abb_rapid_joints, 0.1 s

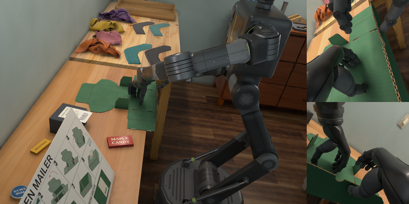R joints -3 14 -49 117 -52 -63 62, 386 -44 885, 56 -1 -83, 83 -2 56, 55, tips 14 12 124, 21 81 125, 4 82 125, -12 82 122, -27 84 109. L joints 76 27 -116 86 81 -21 -5, 445 25 817, 0 -1 -100, -37 93 -1, 55, tips 15 -13 124, 21 -83 126, 3 -83 125, -12 -82 122, -28 -84 110. Torso joints 373. Base. Camera 359 1249 1580, 1 -85 -53, -99 -9 13
T_ROB_R: MoveAbsJ [-2.8,14.1,-49.4,117.1,-52.0,-62.6,61.8], vmax, fine, tool0;
T_ROB_R: g_MoveTo 54.7;
T_ROB_R: Set_thumb [14.1,11.8,124.2];
T_ROB_R: Set_index [21.2,81.3,125.4];
T_ROB_R: Set_middle [3.9,81.5,125.4];
T_ROB_R: Set_ring [-12.5,82.4,121.8];
T_ROB_R: Set_little [-27.2,83.9,109.3];
T_ROB_L: MoveAbsJ [76.4,26.6,-115.6,86.5,81.3,-20.8,-5.0], vmax, fine, tool0;
T_ROB_L: g_MoveTo 55.3;
T_ROB_L: Set_thumb [14.9,-12.5,124.0];
T_ROB_L: Set_index [21.0,-83.1,125.6];
T_ROB_L: Set_middle [3.4,-82.6,125.1];
T_ROB_L: Set_ring [-12.4,-82.1,121.7];
T_ROB_L: Set_little [-27.5,-84.1,109.7];
Set_torso [373.2];
Set_base [0.0,0.0,0.0];

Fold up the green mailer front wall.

T_ROB_R: MoveAbsJ [0.2,13.2,-48.1,113.2,-49.9,-61.0,62.2], vmax, fine, tool0;
T_ROB_R: g_MoveTo 37.8;
T_ROB_R: Set_thumb [17.0,20.3,123.3];
T_ROB_R: Set_index [20.4,80.9,125.4];
T_ROB_R: Set_middle [3.9,81.6,125.4];
T_ROB_R: Set_ring [-12.5,82.2,121.8];
T_ROB_L: MoveAbsJ [75.6,26.4,-116.0,85.8,81.5,-20.4,-5.7], vmax, fine, tool0;
T_ROB_L: g_MoveTo 40.3;
T_ROB_L: Set_thumb [14.3,-16.6,123.8];
T_ROB_L: Set_index [21.0,-81.9,125.6];
T_ROB_L: Set_middle [4.1,-82.8,125.8];
T_ROB_L: Set_ring [-12.4,-82.4,121.7];
T_ROB_L: Set_little [-27.2,-84.4,109.4];
Set_base [0.1,0.0,0.0];
